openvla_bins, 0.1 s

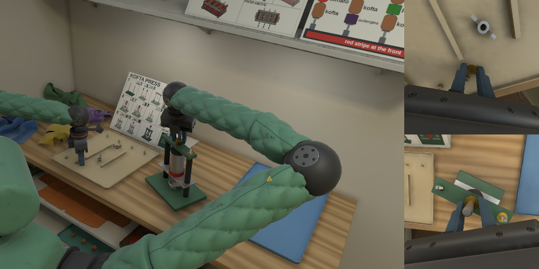R -82 15 1204, -1 66 75, 96 21 -17, 27. L -505 111 1401, -11 87 48, 40 48 -78, 20. Base. Camera 843, 11 -87 -48

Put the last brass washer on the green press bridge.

128 128 128 128 128 128 44 128 128 128 128 128 128 43 128 128 128
